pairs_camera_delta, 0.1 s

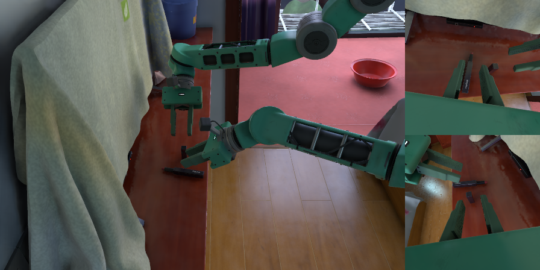R -59 1 985, -1 95 -32, -100 0 6, 34. L -44 61 913, -78 34 53, 25 -60 76, 31. Base. Camera 664, -4 -79 -62

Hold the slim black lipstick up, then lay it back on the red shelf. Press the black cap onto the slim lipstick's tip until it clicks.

R: position x=+1 y=+3 z=+0 rotation rx=+0.0 ry=+0.0 rz=+0.1 | L: position x=+0 y=+2 z=+2 rotation rx=+0.1 ry=+0.0 rz=+0.0
